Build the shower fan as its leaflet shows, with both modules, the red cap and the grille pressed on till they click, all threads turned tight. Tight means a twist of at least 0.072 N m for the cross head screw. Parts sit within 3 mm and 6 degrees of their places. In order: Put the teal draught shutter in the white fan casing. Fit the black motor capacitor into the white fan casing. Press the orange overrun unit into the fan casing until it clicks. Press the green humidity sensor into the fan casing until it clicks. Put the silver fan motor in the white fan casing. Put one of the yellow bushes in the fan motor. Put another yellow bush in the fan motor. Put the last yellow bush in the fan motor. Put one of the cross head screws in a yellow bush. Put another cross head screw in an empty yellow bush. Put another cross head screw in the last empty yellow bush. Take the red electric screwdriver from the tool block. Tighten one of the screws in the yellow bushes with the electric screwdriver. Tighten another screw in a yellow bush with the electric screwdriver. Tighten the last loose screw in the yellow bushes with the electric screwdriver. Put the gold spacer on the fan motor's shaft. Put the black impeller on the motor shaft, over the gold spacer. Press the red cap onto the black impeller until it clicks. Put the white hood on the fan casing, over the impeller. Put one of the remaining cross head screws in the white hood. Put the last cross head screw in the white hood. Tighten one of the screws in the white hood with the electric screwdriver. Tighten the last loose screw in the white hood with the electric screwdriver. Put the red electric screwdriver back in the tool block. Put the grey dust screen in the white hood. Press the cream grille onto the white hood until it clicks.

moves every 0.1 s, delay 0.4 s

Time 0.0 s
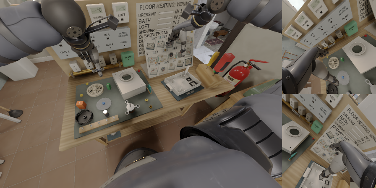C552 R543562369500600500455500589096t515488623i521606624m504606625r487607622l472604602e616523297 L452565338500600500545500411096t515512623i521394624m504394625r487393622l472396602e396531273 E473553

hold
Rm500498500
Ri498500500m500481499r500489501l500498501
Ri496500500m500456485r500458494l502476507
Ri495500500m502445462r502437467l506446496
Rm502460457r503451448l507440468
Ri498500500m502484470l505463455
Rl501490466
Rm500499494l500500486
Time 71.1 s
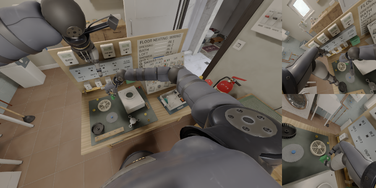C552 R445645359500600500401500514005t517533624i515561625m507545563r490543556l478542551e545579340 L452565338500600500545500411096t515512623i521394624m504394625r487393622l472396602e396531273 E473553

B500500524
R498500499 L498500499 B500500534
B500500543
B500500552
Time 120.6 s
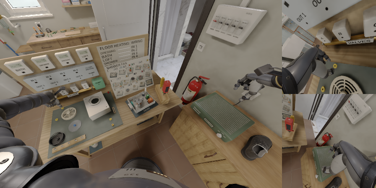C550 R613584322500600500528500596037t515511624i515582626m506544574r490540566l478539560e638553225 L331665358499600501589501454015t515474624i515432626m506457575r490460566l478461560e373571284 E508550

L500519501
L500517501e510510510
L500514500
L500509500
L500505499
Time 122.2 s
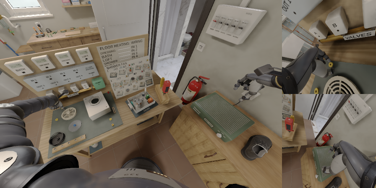C550 R613584322500600500528500596037t515511624i515582626m506544574r490540566l478539560e638553225 L331675359499600500589501454013t515473625i515435626m506457575r490460566l478461560e379578289 E508550

Lt500495498i500506498m500500497r500500498l501500498
Lr500500497
Lm500500497r500500497l501500497
Lm500500497r500500497
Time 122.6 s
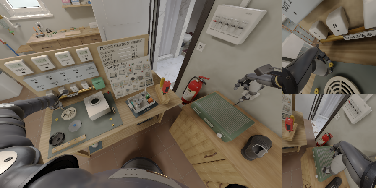C550 R613584322500600500528500596037t515511624i515582626m506544574r490540566l478539560e638553225 L330675359499600500589501454007t515469625i516439627m506457575r490460566l478461560e379578289 E508550

hold
L501500500t501495499i501504498m500500498r500499498l500499498
L501498500
L500494500
L500485500
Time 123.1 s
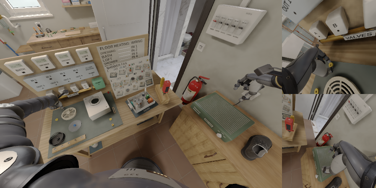C550 R613584322500600500528500596037t515511624i515582626m506544574r490540566l478539560e638553225 L330675359499600500589501454007t515469624i515440626m506456571r490460563l479461557e379578289 E508550

L501475500
L504464499
L510458500
L525463501500501500500
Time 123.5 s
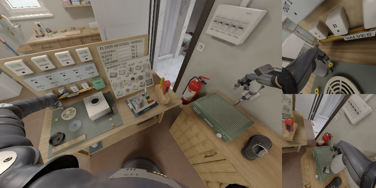C550 R613584322500600500528500596037t515511624i515582626m506544574r490540566l478539560e638553225 L331674358499600500589501454007t515469624i516439625m506456569r490459561l479460555e378577288 E508550

L540474501500502500500
L549486501500503500500
L552496501500504499500
L553500501499504499500e501497503
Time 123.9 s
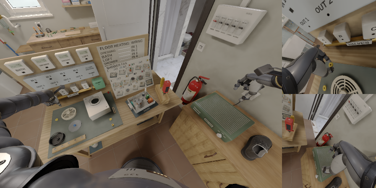C550 R613584322500600500528500596037t515511624i515582626m506544574r490540566l478539560e638553225 L333660359499600500589501454007t515469624i516439625m506456569r490459561l479460555e372567282 E508550

L554501501499503499500e503498507
L554500502500503500500e505501511
L553501501500503500500
L553500501500503499500
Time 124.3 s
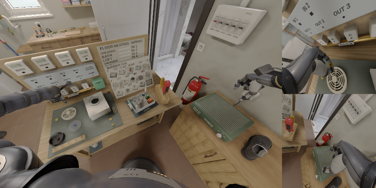C550 R613584322500600500528500596037t515511624i515582626m506544574r490540566l478539560e638553225 L352652359499600501587502450007t515469624i516439625m506456569r490459561l479460555e369563277 E508550

L553500501499503499500
L553500501499503500500
L554500501500503500500
L554500501500504500500e516506523
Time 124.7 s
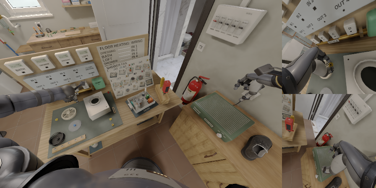C550 R613584322500600500528500596037t515511624i515582626m506544574r490540566l478539560e638553225 L375652359499600501584502446007t515469624i516439625m506456569r490459561l479460555e371563281 E508550

L553500501500504500500e518504525
L553499501500504500500
L553499501499503500500
L553499501499503500500
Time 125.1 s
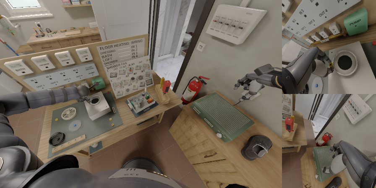C550 R613584322500600500528500596037t515511624i515582626m506544574r490540566l478539560e638553225 L398652360499600501582501443007t515469624i516439625m506456569r490459561l479460555e375566288 E508550

L553500501500503499500e528508525
L553500501500504499500
L553499501500504500500
L553500501500503500500
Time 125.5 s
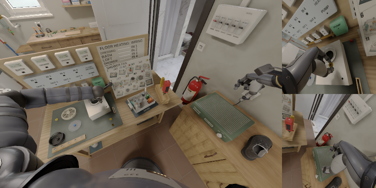C550 R613584322500600500528500596037t515511624i515582626m506544574r490540566l478539560e638553225 L421651360499600500579501438007t515469624i516439625m506456569r490459561l479460555e384569299 E508550

L553499501500503500500e538508522
L553499501500503500500e539506520
L553499501500503500500t502495499m500500499e542506518
L553499501500504500500e543507515
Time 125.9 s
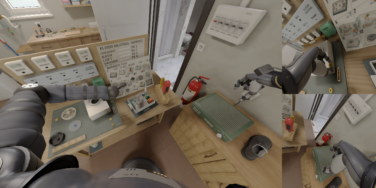C550 R613584322500600500528500596037t515511624i515582626m506544574r490540566l478539560e638553225 L444652360499600500575501434007t515469624i516439625m506456569r490459561l479460555e397573310 E508550

L552499501500504500500e543507512
L549499500500503500500e542506509
L545500500500503499500e538506506
L534501501e530504504
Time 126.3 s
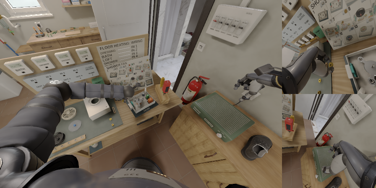C550 R613584322500600500528500596037t515511624i515582626m506544574r490540566l478539560e638553225 L468651361499600500572501431007t515469625i516439625m506456569r490459561l479460555e414577318 E508550

L522503501
L511502501501501500500
hold
hold
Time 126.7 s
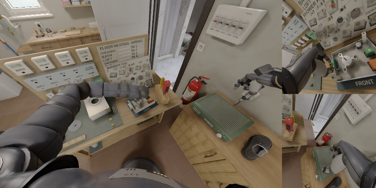C550 R613584322500600500528500596037t515511624i515582626m506544574r490540566l478539560e638553225 L489651361499600500569501427007t516469625i516439625m506456568r490459561l479460555e432579322 E508550

hold
hold
hold
hold
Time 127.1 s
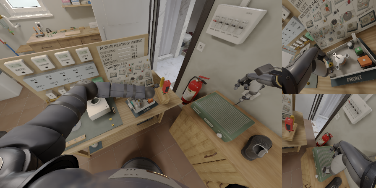C550 R613584322500600500528500596037t515511624i515582626m506544574r490540566l478539560e638553225 L495652361499600501568501427007t516469625i516439625m506456568r490459561l479460555e438580323 E508550

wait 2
L500507500497500499500t499495499
L500514500494500498500
L501521500
L500523500
L500519500
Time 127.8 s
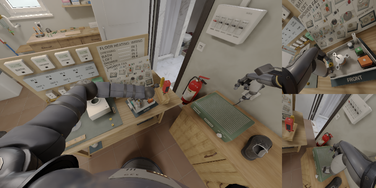C550 R613584322500600500528500596037t515511624i515582626m506544574r490540566l478539560e638553225 L495652361499600501568501427007t516469625i516439625m506456568r490459561l479460555e438580323 E508550

L500513500
L500509500
L500507499
L500505500
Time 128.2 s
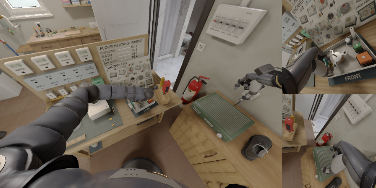C550 R613584322500600500528500596037t515511624i515582626m506544574r490540566l478539560e638553225 L495660361501600495568496427007t515469625i516439625m506456568r490459561l479460555e439584321 E508550

L500504500
hold
hold
hold
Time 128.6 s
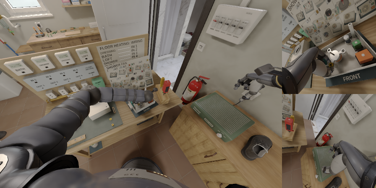C550 R613584322500600500528500596037t515511624i515582626m506544574r490540566l478539560e638553225 L495664361501600495568496427007t515469625i516439625m506456568r490459561l479460555e440587320 E508550

Lt501497500i500502500
Lt500501500i500501500
Lt500502500i500499500
Lt500503500i500497500
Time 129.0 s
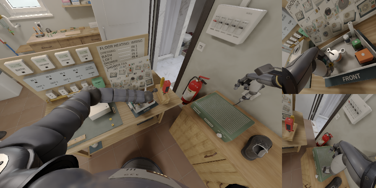C550 R613584322500600500528500596037t515511624i515582626m506544574r490540566l478539560e638553225 L495665361501600496568496427006t515469625i516439625m506456568r490459561l479460555e441587320 E508550

Lt500504500i500496500
hold
hold
Lm500500502r500500502l500500502
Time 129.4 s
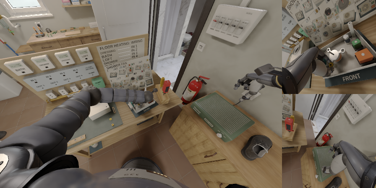C550 R613584322500600500528500596037t515511624i515582626m506544574r490540566l478539560e638553225 L495665361501600496568496427008t515470625i516438626m506456568r490459561l479460555e441587320 E508550

Lt500499500i499499500
Lm500500502r500500502
L499494500m500500502r500500502l500500502e499494502
L499483500m500500502r500500502e496487505
L493472499m500500502r500500502
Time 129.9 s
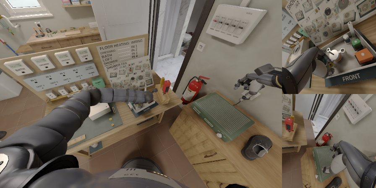C550 R613584322500600500528500596037t515511624i515582626m506544574r490540566l478539560e638553225 L495665361501600496568496427014t515474625i516434626m506456569r490459562l479460556e441587320 E508550

L481465497m500500502l500501501
L468469494500499500500t500501500i500499500m500500502r500501501
L455483492500496500500m500500502
L447495490500495500500l501500501e453492490
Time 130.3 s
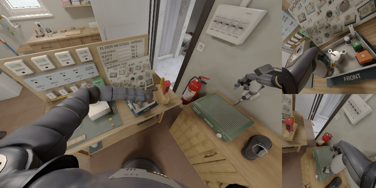C550 R613584322500600500528500596037t515511624i515582626m506544574r490540566l478539560e638553225 L495661361501600496568496427013t515473625i515434626m506456571r490459565l478460558e440585321 E508550

L445501490500496500500e453491487
L446503490500497501500
L446503490500497501500
L446503490500496500500
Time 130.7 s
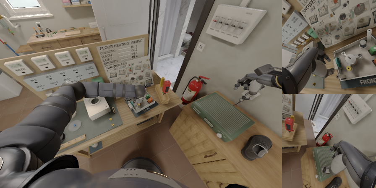C550 R613584322500600500528500596037t515511624i515582626m506544574r490540566l478539560e638553225 L480650358501600496570497429015t515474625i515432626m506457574r490460566l478461559e425579321 E508550

L445504489500496500500e460491476
L445504489500497501500e462489474
L446503490500497500500e464488472
L446503490500497500500
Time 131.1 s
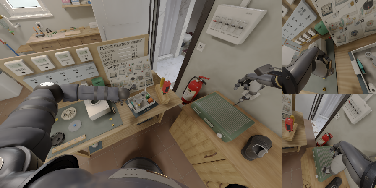C550 R613584322500600500528500596037t515511624i515582626m506544574r490540566l478539560e638553225 L456651354501600497574497433015t515474625i515432626m506457574r490460566l479461560e405576314 E508550

L446503490500496501500
L446503490500496501500
L446503490501497500500
L446502490501497500500
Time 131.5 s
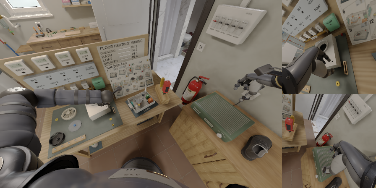C550 R613584322500600500528500596037t515511624i515582626m506544574r490540566l478539560e638553225 L432653350501600497577497436015t515474625i515432626m506457574r490460566l479461560e388571303 E508550

L446502490501496500500
L447504490500496500500
L447505490500497501500
L447507490501497501500
